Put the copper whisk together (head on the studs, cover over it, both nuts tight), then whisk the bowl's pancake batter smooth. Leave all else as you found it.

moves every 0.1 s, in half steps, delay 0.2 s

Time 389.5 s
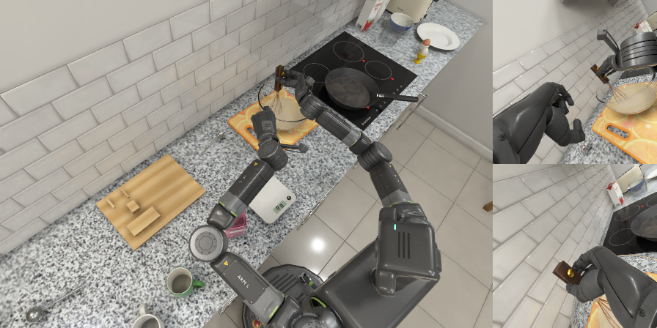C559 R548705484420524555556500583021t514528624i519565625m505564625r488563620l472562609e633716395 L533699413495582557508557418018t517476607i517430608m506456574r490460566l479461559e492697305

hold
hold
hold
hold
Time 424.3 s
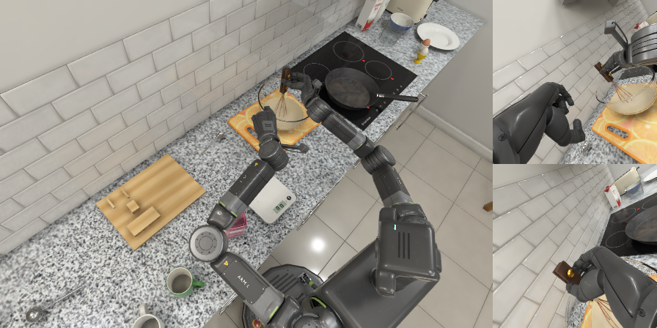C559 R560704479420524555557500582021t515528624i519565625m504564625r488563620l472562609e647722394 L534698412494582557507557418018t517476607i517430608m506456574r490460566l479461559e492697305

R501430496
R501428496
R501428496e487462507
R503428499e487458507
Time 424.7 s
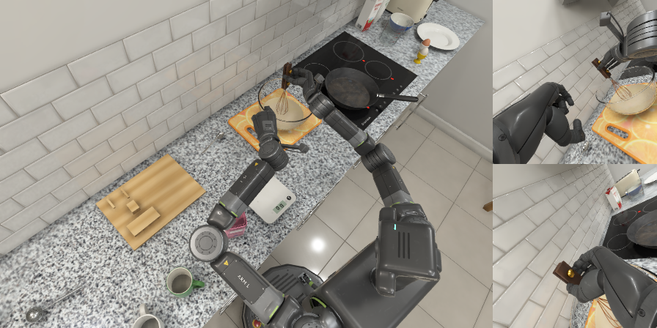C559 R561695479420524555557500582021t514528624i519565625m504565625r487564620l472562609e645717395 L534698412494582557507557418018t517476607i517430608m506456574r490460566l479461559e492697305

R503428499e486460506
R501430496e484462505
R501430496
R501428496
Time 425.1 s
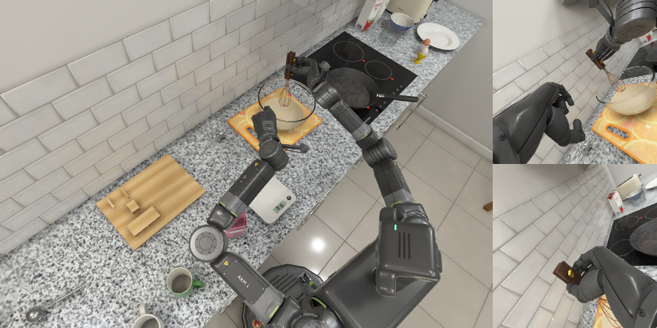C559 R561682479420524555557500582021t514528624i519565625m504565625r487564620l472562609e643710396 L534698412494582557507557418018t517476607i517430608m506456574r490460566l479461559e492697305

R503428497
R502434494
R501454496
hold
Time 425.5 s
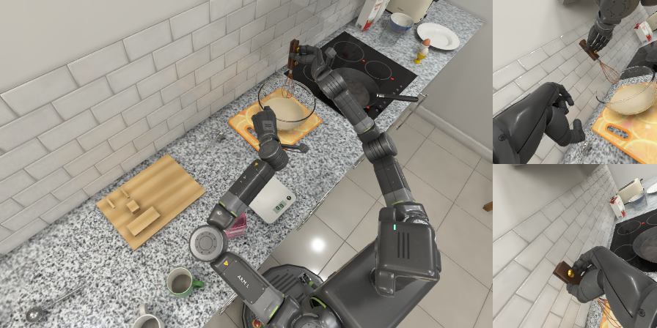C559 R562669479420524555557500582021t514528624i519565625m504565625r487564620l472562609e639703397 L534698412494582557507557418018t517476607i517430608m506456574r490460566l479461559e492697305

hold
Rt504536484
hold
hold
